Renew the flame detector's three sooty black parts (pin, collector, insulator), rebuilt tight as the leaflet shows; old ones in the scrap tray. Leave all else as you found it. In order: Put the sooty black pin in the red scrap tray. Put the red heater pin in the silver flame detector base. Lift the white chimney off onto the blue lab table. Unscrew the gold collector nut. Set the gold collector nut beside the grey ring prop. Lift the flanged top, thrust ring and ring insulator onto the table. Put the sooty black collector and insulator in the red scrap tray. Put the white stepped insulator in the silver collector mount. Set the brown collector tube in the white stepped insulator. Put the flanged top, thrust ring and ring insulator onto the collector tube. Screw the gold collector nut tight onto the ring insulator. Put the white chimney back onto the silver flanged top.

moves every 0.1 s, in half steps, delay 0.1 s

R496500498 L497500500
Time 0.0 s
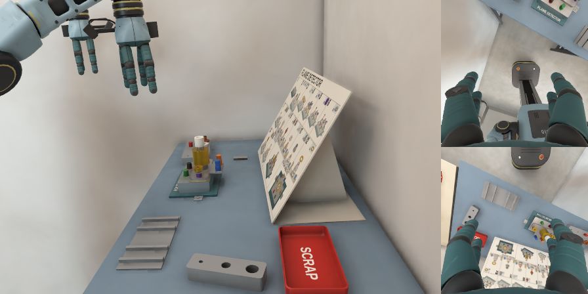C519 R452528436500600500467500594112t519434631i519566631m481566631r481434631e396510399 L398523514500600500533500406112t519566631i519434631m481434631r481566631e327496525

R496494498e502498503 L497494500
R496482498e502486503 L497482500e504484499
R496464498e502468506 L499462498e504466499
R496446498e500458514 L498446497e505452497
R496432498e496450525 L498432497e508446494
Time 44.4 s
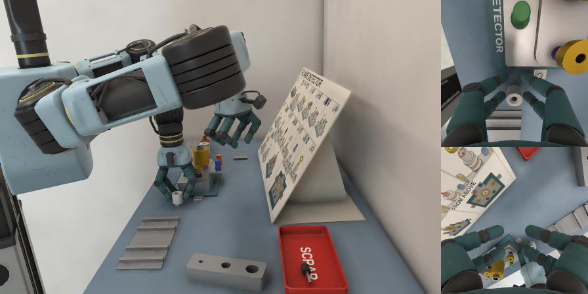C519 R501570442500600500429500429027t519478610i519522609m481522609r481478609e490516367 L462603460501600501600499492032t519525631i519477631m481474631r481526631e436520526

Lt500503500
hold
L497496500
L497488500
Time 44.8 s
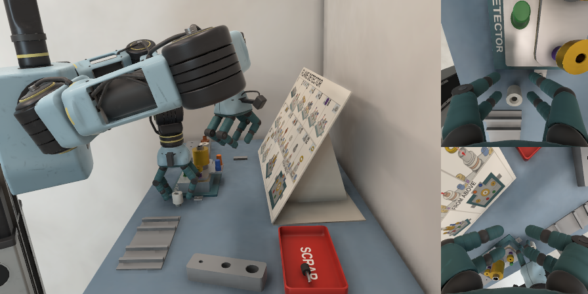C519 R501569442500600500429500429027t519478610i519522609m481522609r481478609e490516367 L462603460501600501600499492044t519530631i519470631m481470631r481530631e436520526

L496474501
L497450502500502500500
L498432504
L504422512498506501500
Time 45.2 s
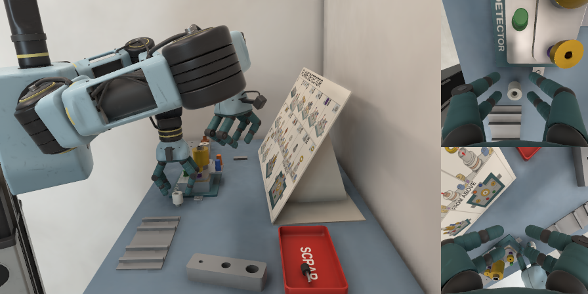C519 R501570442500600500429500429027t519478610i519522609m481522609r481478609e490516367 L462597460501600501600499491044t519530631i519470631m481470631r481530631e435517527

L511420526500508500500
L524418552500512500500
L537418577500514500500
L546424597500516500500
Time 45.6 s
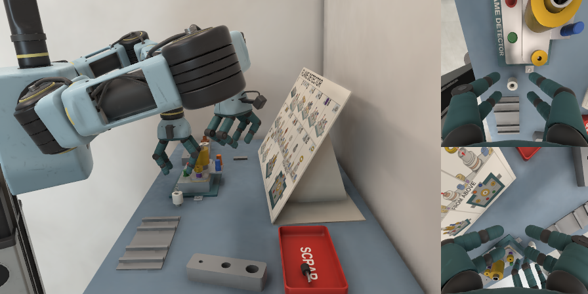C519 R501570442500600500429500429027t519478610i519522609m481522609r481478609e490516367 L465584467501600500599499485044t519530631i519470631m481470631r481530631e430512532

L550434607500518500500
L550452607500516500500
L544470594500514500500
L531494569
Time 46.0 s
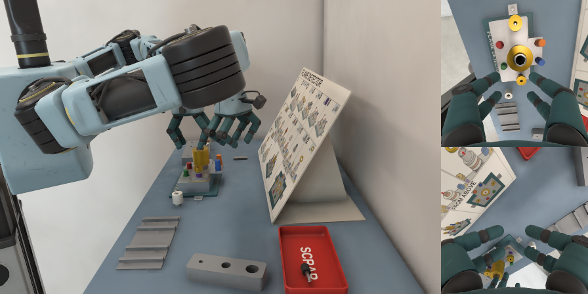C519 R501569442500600500429500429027t519478610i519522609m481522609r481478609e490516367 L474575483500600499597499476044t519530631i519470631m481470631r481530631e423512541

L520510542e492506510
L508512519503502500500
hold
L498502501
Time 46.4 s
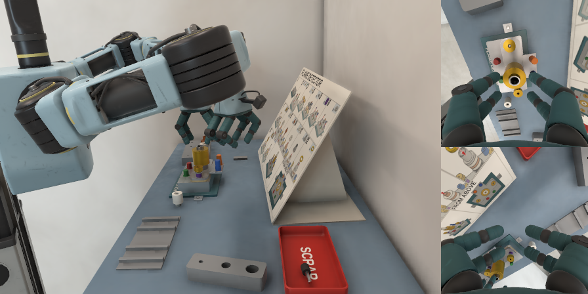C519 R501569442500600500429500429027t519478610i519522609m481522609r481478609e490516367 L477576489500600500597500474044t519530631i519470631m481470631r481530631e422513542

hold
hold
L497510500
L497524500
L497540500
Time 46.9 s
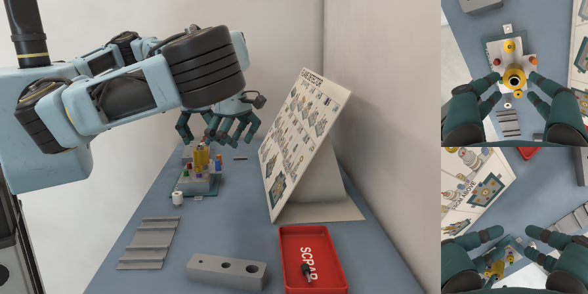C519 R501569442500600500429500429027t519478610i519522609m481522609r481478609e490516367 L477577489500600500597500474044t519530631i519470631m481470631r481530631e422513542

L497548500
L497544500
L497534500
hold
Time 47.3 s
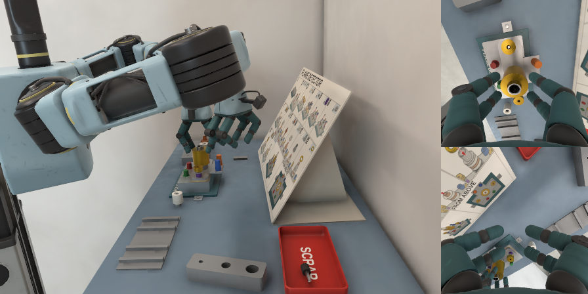C519 R501569442500600500429500429027t519478610i519522609m481522609r481478609e490516367 L477584489500600500597500474044t519530631i519470631m481470631r481530631e423516542

hold
L497502500
hold
hold
hold
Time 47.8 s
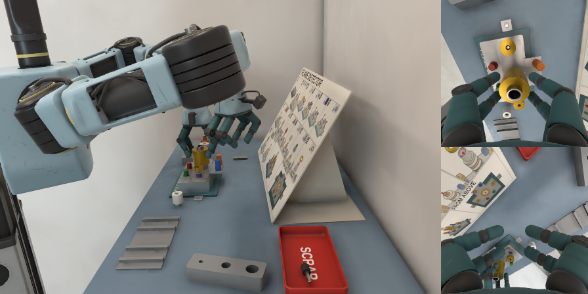C519 R501569442500600500429500429027t519478610i519522609m481522609r481478609e490516367 L477586489500600500597500474044t519530631i519470631m481470631r481530631e423517542

Lt500495500i500505500m500505500r500495500
L497498500499498498500
Lt500495500i500505500m500505500
Lt500495500i500505500m500505500r500495500
L498500501500498500500t500495500i500505500m500505500r500495500
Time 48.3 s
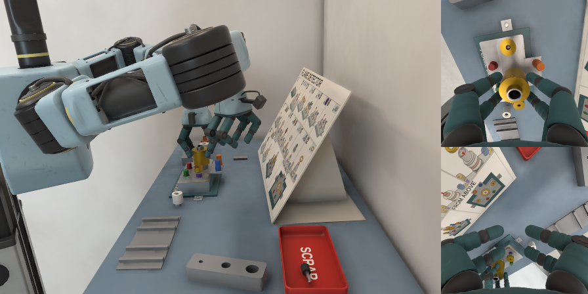C519 R501569442500600500429500429027t519478610i519522609m481522609r481478609e490516367 L477586489501600500597499475034t519525631i519475631m481475631r481525631e423517542

Lt500501500i500501500m500501500r500495500
Lt500489497i500517495m500517495r500484495
Lt500478491i500533486m500533485r500469486
L498500501500498500500t500477490i500533484m500534483r500468484
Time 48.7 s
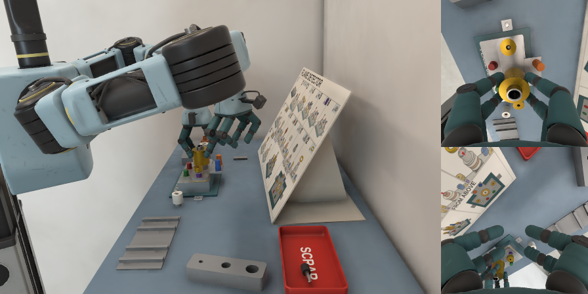C519 R501569442500600500429500429027t519478610i519522609m481522609r481478609e490516367 L477586489500600500597500476028t519522631i519478631m481477631r481522631e423517542

L498498501500492500500t500479491m500532484
L498498501500458500500t499480492i500531485r500469485
L498498501500420500500t499478491i500535482m500536481r500465482
L498498501500388500500t499475488i500538478m500539477r500462478e499486496
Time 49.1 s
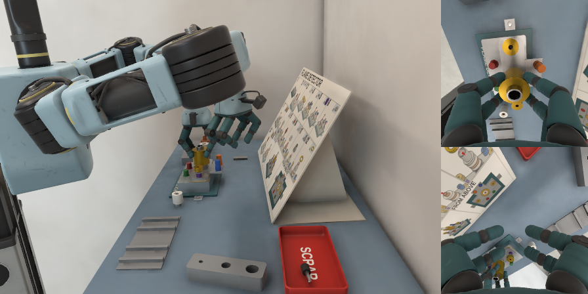C519 R501569442500600500429500429027t519478610i519522609m481522609r481478609e490516367 L477586489500600500600500493027t520521630i519478631m481478631r481522630e423516542

L498498501500372500500t499472486i500542474m500543473r500458474
L498498501500366500500
L497496500500364500500t499473487
L497496500500364500500m500542474e499478491
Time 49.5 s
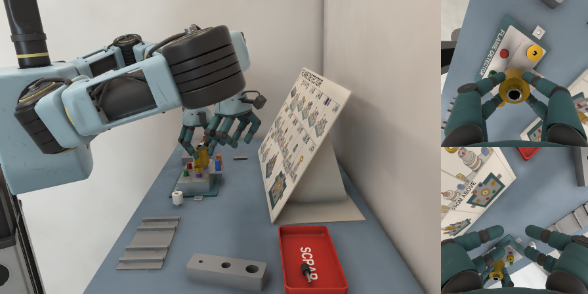C519 R501569442500600500429500429027t519478610i519522609m481522609r481478609e490516367 L477586489500600500579500562026t520520629i519478631m481478631r481521630e423514541

L497496500500364500500
L497498500502364499500
L497496500500364500500
L498498501500364500500
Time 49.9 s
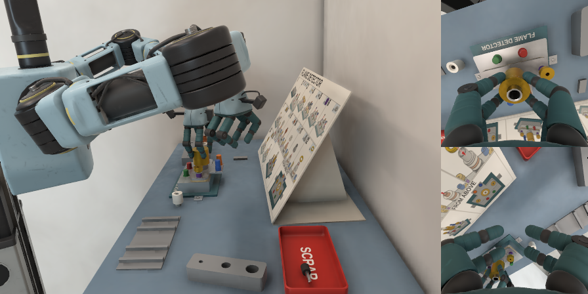C519 R501569442500600499429500429027t519478610i519522609m481522609r481478609e490516367 L477586489500600500514500599025t520520629i519479631m481479630r481521630e423510540

L498498501500372500500
L498498501500406500500
hold
hold
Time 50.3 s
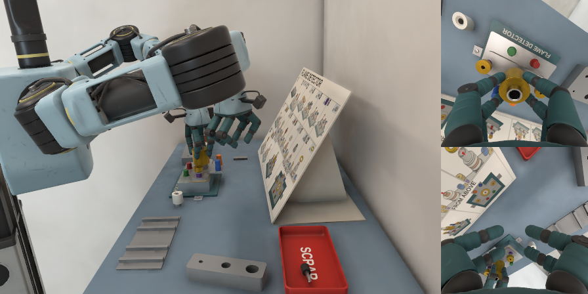C519 R501569442500600500429500429027t519478610i519522609m481522609r481478609e490516367 L477586489500600500457500590025t520520629i519479631m481479630r481521630e423508539

Lt498476490i501538478m501539477r501462478
Lt498482493i501532484m501532484r501469484
Lt498479492i501535481m501535481r501465482
Lt499489497i501519493m501519493r501481493
Lt500499500i500501500m500501500r500499500
Lt500502500i500498500m500498500r500502500
Lt500503500i500496500m500497500r500503500
L497498500500526500500t500506500i500495500m500495500r500505500
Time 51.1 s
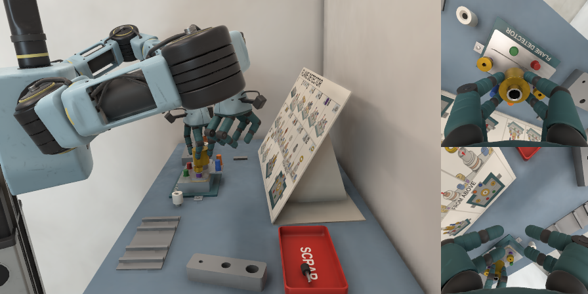C519 R501569442500600500429500429027t519478610i519522609m481522609r481478609e490516367 L477586489500600500456500590031t520523630i519476631m481476631r481524631e423508539

L497498500500568500500t499507500i500495500m500494500r500506500
L497498500500610500500i500496500m500496500
L496500501502634499500t499502501i500498500r500502500e501518509
L496500501502644499500t499500501
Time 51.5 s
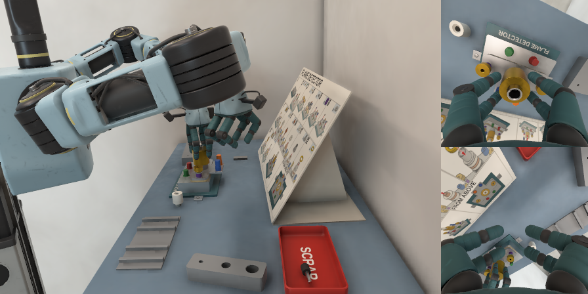C519 R501570442500600500429500429027t519478610i519522609m481522609r481478609e490516367 L477586489500600500493500600043t519530630i519471631m481471631r481529631e423510540

L497500500502646499500
L497500500500648500500
L498500501500648500500
L498498501500648500500
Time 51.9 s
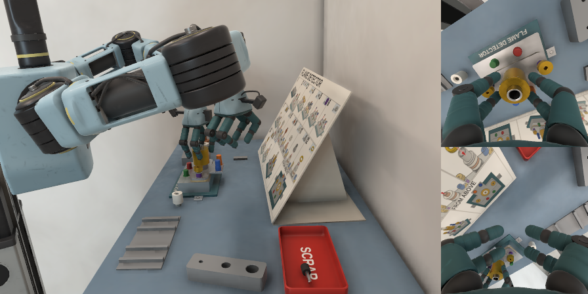C519 R501569442500600500429500429027t519478610i519522609m481522609r481478609e490516367 L476586489500600500568500573043t519529631i519470631m481470631r481529631e423514541

L498498501502646499500e502514503
L497498500502646499500
L497500500502646499500
L497500500500648500500
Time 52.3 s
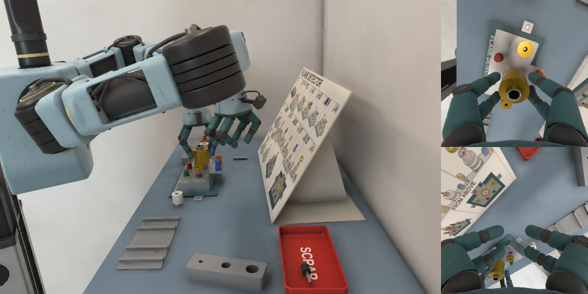C519 R501569442500600500429500429027t519478610i519522609m481522609r481478609e490516367 L477586489501600500600499500043t519529631i519470631m481470631r481529631e423516542

L497500500500648500500
L497498500500648500500e501510502
L497498500502648499500
L497498500502646499500
